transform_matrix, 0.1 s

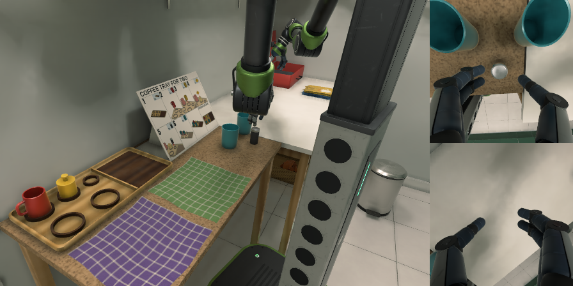R 501 -679 250, 19 -22 -96, -38 -92 14, 56, tips 0 -37 145, 12 36 147, -12 36 147. L 319 -242 120, 14 1 -99, 7 -100 0, 57, tips 0 38 145, 12 -36 147, -12 -36 146. Base. Camera -248 739 592, 56 -68 -47, -76 -65 5
right matrix: 0.907 -0.375 0.193 0.501 -0.333 -0.917 -0.220 -0.679 0.260 0.135 -0.956 0.250; gripper: 0.056; thumb: 0.000 -0.037 0.145; index: 0.012 0.036 0.147; middle: -0.012 0.036 0.147
left matrix: 0.988 0.069 0.139 0.319 0.068 -0.998 0.008 -0.242 0.139 0.001 -0.990 0.120; gripper: 0.057; thumb: 0.000 0.038 0.145; index: 0.012 -0.036 0.147; middle: -0.012 -0.036 0.146
base: 0.000 0.000 0.000

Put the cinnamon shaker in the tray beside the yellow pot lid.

right matrix: 0.907 -0.375 0.193 0.501 -0.333 -0.917 -0.220 -0.680 0.260 0.135 -0.956 0.249; thumb: 0.000 -0.038 0.145; index: 0.012 0.035 0.147; middle: -0.012 0.035 0.147
left matrix: 0.988 0.068 0.139 0.319 0.068 -0.998 0.009 -0.242 0.139 0.000 -0.990 0.115; middle: -0.012 -0.037 0.146
